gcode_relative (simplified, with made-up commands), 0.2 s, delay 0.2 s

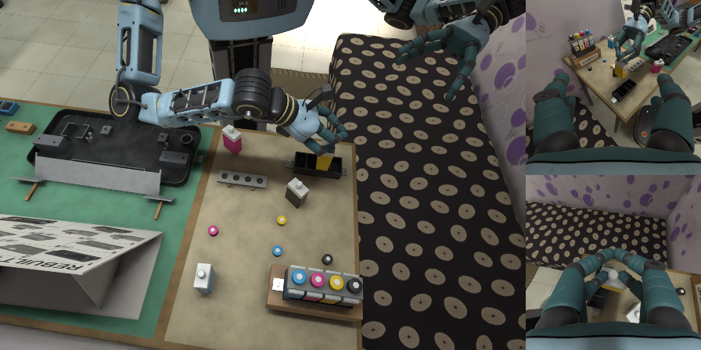R 465 72 198, 18 80 -57, 97 -22 0, 0, tips 19 -6 131, 19 7 131, -19 14 131, -19 -14 131. L 421 280 291, 32 -85 -41, -94 -35 1, 112, tips 19 66 131, 19 -66 131, -19 -66 131, -19 66 131. Base. Camera 785 -204 679, -48 17 -86, 29 96 3

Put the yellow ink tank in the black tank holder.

T1 G91 G1 X-4.1 Y4.1 Z-16.8
T1 M100 (thumb) 0.0 -1.8 0.1
T1 M100 (index) 0.0 1.0 0.8
